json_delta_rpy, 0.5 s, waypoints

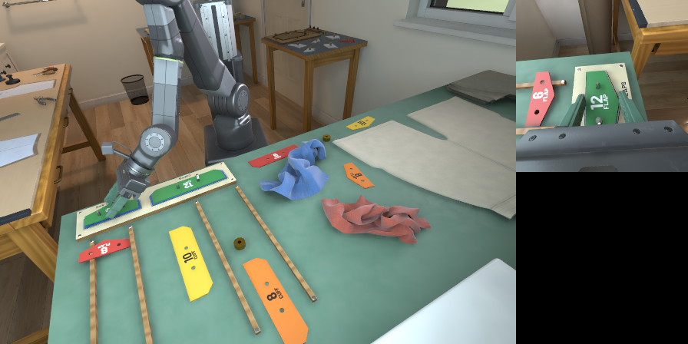R 434 -369 813, 22 -73 -65, -96 -28 0, 54. Base. Camera 1024 -43 1302, -78 10 -61, 18 98 -8

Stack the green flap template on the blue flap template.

{"arm": {"position": {"x": 0.5, "y": 0.5, "z": -3.1}, "rotation": {"roll": -0.2, "pitch": -0.1, "yaw": 0.0}, "grip": 0.59}}
